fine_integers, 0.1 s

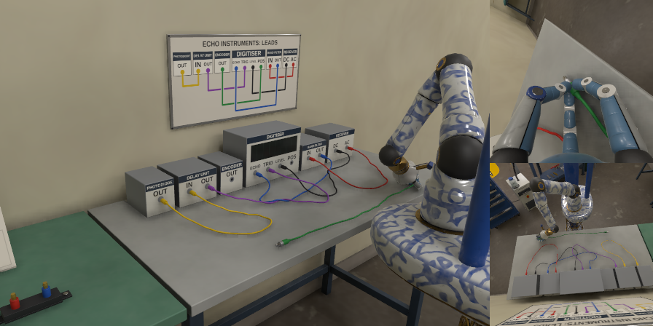R 357 -399 874, 0 -81 -58, -1 58 -81, 6, tips 0 -8 146, 12 3 146, -12 3 146. Base. Camera -330 1025 1435, 72 -61 -33, -64 -77 2
35683,-39915,87433,194,-27907,14352,573,0,-838,14560,1175,298,14576,-1180,269,14568,0,0,0

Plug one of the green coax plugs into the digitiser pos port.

35756,-39842,87804,219,-27941,14283,0,0,366,13865,-809,-509,13413,820,-445,13408,13,-4,5
